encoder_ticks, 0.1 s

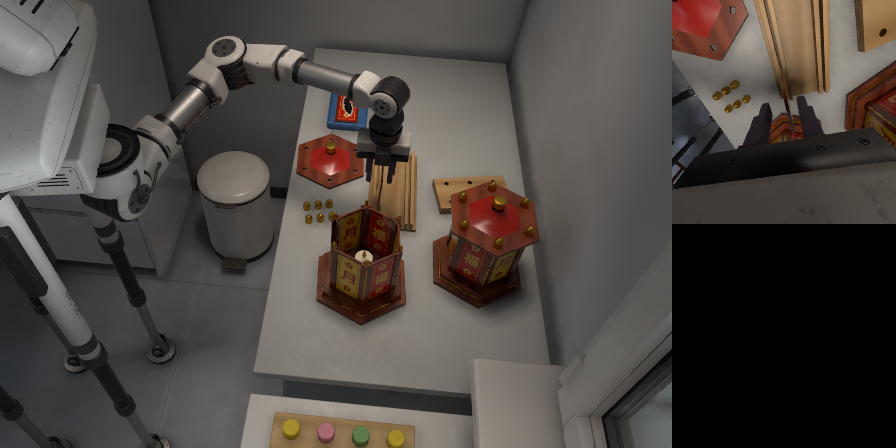R joints -58 102 86 91 78 94 67, 774 110 137, 0 0 -100, 98 -18 0, 36. Torso joints 529. Base. Camera 564 -792 1102, 8 62 -78, 100 -9 3
1387,3208,3021,3080,2934,3118,2810,36,529,0,0,2048

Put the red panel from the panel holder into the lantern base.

1387,3208,3022,3080,2934,3118,2810,0,529,0,0,2048
